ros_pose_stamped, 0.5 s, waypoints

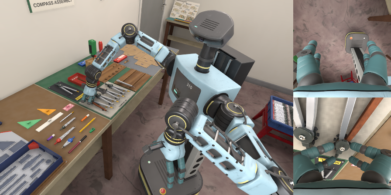R 528 -343 3, 18 -10 -98, 49 87 0, 29, tips 19 -23 109, 19 23 109, -19 23 109, -19 -23 109. L 369 290 224, 1 0 -100, 0 -100 0, 112, tips 19 66 131, 19 -66 131, -19 -66 131, -19 66 131. Base. Camera 597 520 731, -37 -69 -62, -91 39 11
right_pose: {position: {x: 0.5278, y: -0.3428, z: 0.0026}, orientation: {x: 0.253, y: 0.962, z: -0.026, w: 0.101}}
right_gripper: {position: 0.0295}
right_thumb: {thumb_x: 0.0186, thumb_y: -0.0229, thumb_z: 0.1090}
right_index: {index_x: 0.0186, index_y: 0.0227, index_z: 0.1090}
right_middle: {middle_x: -0.0186, middle_y: 0.0228, middle_z: 0.1088}
right_ring: {ring_x: -0.0186, ring_y: -0.0226, ring_z: 0.1087}
left_pose: {position: {x: 0.3691, y: 0.2898, z: 0.2241}, orientation: {x: 1.000, y: -0.001, z: 0.003, w: 0.000}}
left_gripper: {position: 0.1117}
left_thumb: {thumb_x: 0.0186, thumb_y: 0.0661, thumb_z: 0.1311}
left_index: {index_x: 0.0186, index_y: -0.0664, index_z: 0.1310}
left_middle: {middle_x: -0.0186, middle_y: -0.0661, middle_z: 0.1310}
left_ring: {ring_x: -0.0186, ring_y: 0.0661, ring_z: 0.1310}
base: {forward: 0.0000, left: 0.0000, turn_left: 0.000}

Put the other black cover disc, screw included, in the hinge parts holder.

right_pose: {position: {x: 0.5278, y: -0.3429, z: 0.0026}, orientation: {x: 0.253, y: 0.962, z: -0.026, w: 0.101}}
right_gripper: {position: 0.0185}
right_thumb: {thumb_x: 0.0185, thumb_y: -0.0170, thumb_z: 0.1090}
right_index: {index_x: 0.0186, index_y: 0.0177, index_z: 0.1090}
right_middle: {middle_x: -0.0186, middle_y: 0.0178, middle_z: 0.1088}
right_ring: {ring_x: -0.0186, ring_y: -0.0176, ring_z: 0.1087}
left_pose: {position: {x: 0.3691, y: 0.2894, z: 0.2241}, orientation: {x: 1.000, y: -0.001, z: 0.001, w: -0.004}}
left_index: {index_x: 0.0186, index_y: -0.0661, index_z: 0.1310}
base: {forward: 0.0000, left: -0.0002, turn_left: 0.000}
